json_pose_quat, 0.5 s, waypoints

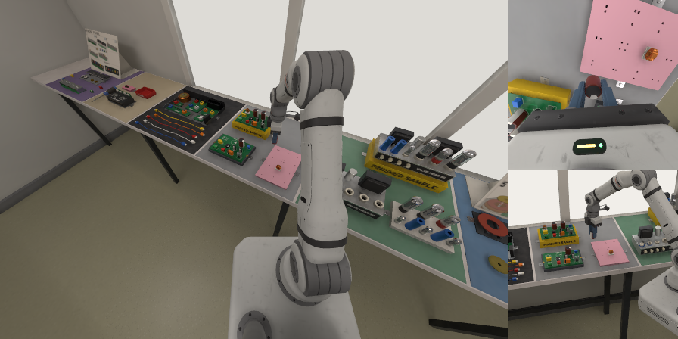R 643 45 90, 0 0 -100, -99 17 0, 28. Base. Head 0 53. Camera -3 150 682, 60 0 -80, 0 -100 0
{"arm": {"position": [0.643, 0.045, 0.090], "rotation": [0.001, -0.645, 0.764, -0.002], "gripper": 0.028}, "base": [0.000, 0.000, 0.000], "head": [0.000, 0.924]}

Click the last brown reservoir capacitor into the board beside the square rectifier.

{"arm": {"position": [0.654, 0.102, 0.113], "rotation": [0.001, -0.875, 0.484, -0.003], "gripper": 0.000}}
